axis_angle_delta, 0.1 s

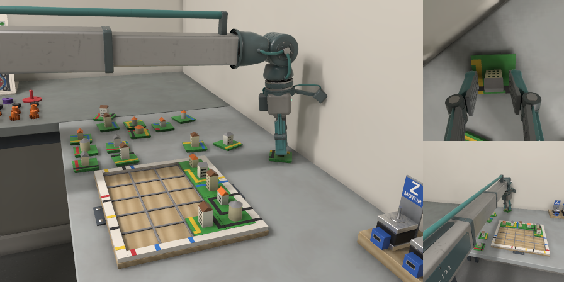R 1002 -83 35, 10 -6 -99, -53 -85 0, 36. Base. Camera 522 -851 404, 34 86 -38, 93 -35 2

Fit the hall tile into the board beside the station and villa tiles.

position: 0.0 0.0 -0.8
base: 0.0 0.0 0.0
